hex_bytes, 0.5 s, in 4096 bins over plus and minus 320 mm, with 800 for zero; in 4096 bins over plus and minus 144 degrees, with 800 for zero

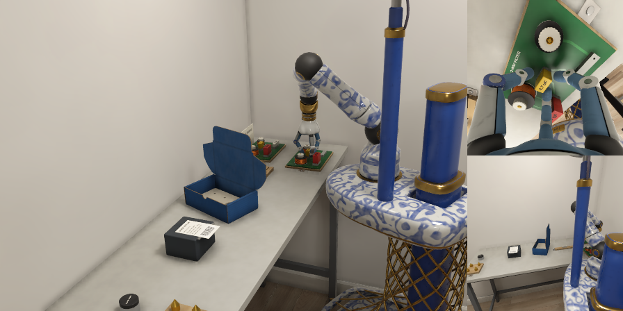R 275 804 2002, 0 100 1, 91 0 -42, 34, tips 0 -29 146, 18 14 145, -18 14 145. Base. Camera 1691, -2 37 93, 100 6 0

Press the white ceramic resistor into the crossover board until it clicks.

7B07DC6BA800800800B8F8008078048098018017F2801807800800800
